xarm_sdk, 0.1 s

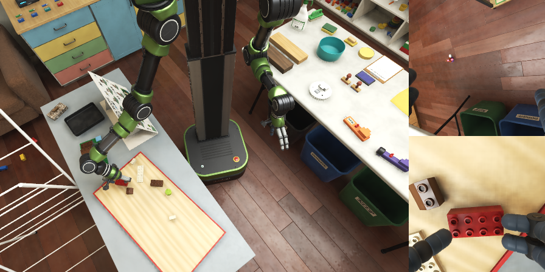R 365 -593 819, 1 2 -100, -35 -94 -2, 48, tips 0 -33 130, 12 32 131, -12 32 131. L 370 235 953, 55 3 -84, -83 -4 -55, 126, tips 0 75 145, 12 -74 147, -12 -73 147. Base. Camera 886 -203 2107, -47 7 -88, 20 98 -3
right.set_servo_cartesian([364.7, -592.7, 818.8, -178.6, 0.0, -20.6])
right.set_gripper_position(325)
right.move_thumb(0.0, -33.3, 129.9)
right.move_index(11.5, 32.0, 131.1)
right.move_middle(-11.5, 31.9, 131.2)
left.set_servo_cartesian([369.8, 234.8, 952.8, -146.7, 0.0, -86.9])
left.set_gripper_position(850)
left.move_thumb(0.0, 75.2, 145.4)
left.move_index(11.5, -74.1, 146.5)
left.move_middle(-11.5, -73.5, 146.5)
base.move(0.0, 0.0, 0.0)

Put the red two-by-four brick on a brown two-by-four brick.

right.set_servo_cartesian([364.9, -593.1, 809.5, -178.7, -0.1, -20.6])
right.set_gripper_position(328)
right.move_thumb(0.0, -33.4, 129.9)
right.move_index(11.5, 32.5, 131.3)
right.move_middle(-11.5, 32.5, 131.3)
left.set_servo_cartesian([369.7, 234.9, 952.7, -146.7, 0.1, -86.9])
